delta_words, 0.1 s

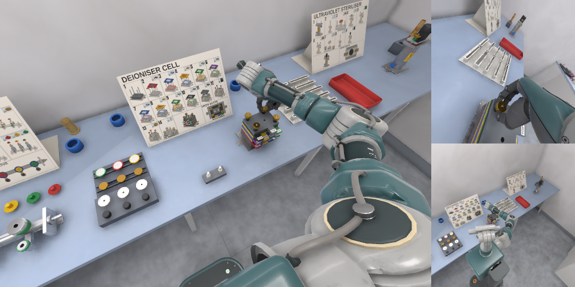R 201 583 580, 0 100 2, 93 -1 36, 15, tips 14 29 124, 25 59 126, 6 60 125, -10 40 60, -21 40 54. Base. Head -27 55. Camera 714, 0 82 57, 100 0 0

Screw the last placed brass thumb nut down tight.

R left 1 down 1 near 2 tipnear 1 cw 25 close 15t504521493i497488496m500490496r500501498l500500498 B500500500
